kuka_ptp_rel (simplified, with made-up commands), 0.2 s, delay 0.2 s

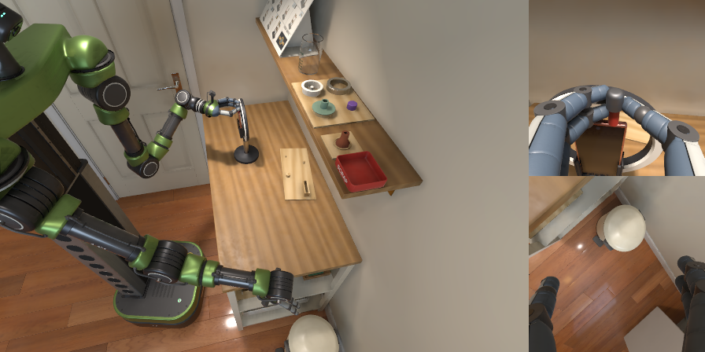R joints 6 40 49 8 -110 12, 689 -277 865, 30 -4 -95, 90 -31 29, 126, tips 0 -75 146, 12 74 147, -12 74 147. L joints 57 -5 130 78 -85 39, 479 475 1170, 94 31 -12, 30 -95 -4, 10, tips 0 12 143, 12 -16 146, -12 -13 145. Torso joints 666. Base. Camera 640 -552 1917, -2 64 -77, 100 5 1

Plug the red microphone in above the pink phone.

R: PTP_REL {A1 0.02, A2 -0.06, A3 0.13, A4 0.01, A5 -0.06, A6 -0.01}
L: PTP_REL {A1 -0.15, A2 0.74, A3 0.72, A4 -0.20, A5 -0.18, A6 1.43}
L: GRIP(0.0)
